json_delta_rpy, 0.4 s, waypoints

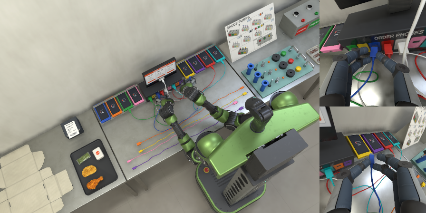R 634 8 921, 63 -61 -48, -47 -79 39, 8, tips 0 -14 146, 12 17 146, -12 6 142. L 671 239 822, 84 15 -52, -2 -96 -29, 12, tips 0 16 147, 12 -18 146, -12 -9 143. Base. Camera -232 524 2608, 42 -13 -90, -47 -88 -10

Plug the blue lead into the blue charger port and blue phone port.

{"right": {"position": {"x": 0.6, "y": -0.1, "z": -0.5}, "rotation": {"roll": 0.0, "pitch": 0.0, "yaw": -0.1}, "grip": 0.00, "thumb": {"thumb_x": 0.0, "thumb_y": 13.8, "thumb_z": -5.2}, "index": {"index_x": 0.0, "index_y": -0.6, "index_z": 0.0}, "middle": {"middle_x": 0.0, "middle_y": -26.8, "middle_z": -18.9}}, "left": {"position": {"x": 13.3, "y": -4.8, "z": -2.0}, "rotation": {"roll": 0.3, "pitch": -0.6, "yaw": -1.5}, "grip": 0.00, "thumb": {"thumb_x": 0.0, "thumb_y": -14.4, "thumb_z": -5.2}, "index": {"index_x": 0.0, "index_y": 0.1, "index_z": 0.0}, "middle": {"middle_x": 0.0, "middle_y": 28.7, "middle_z": -18.7}}, "base": {"forward": 0.2, "left": -0.4, "turn_left": 0.0}}
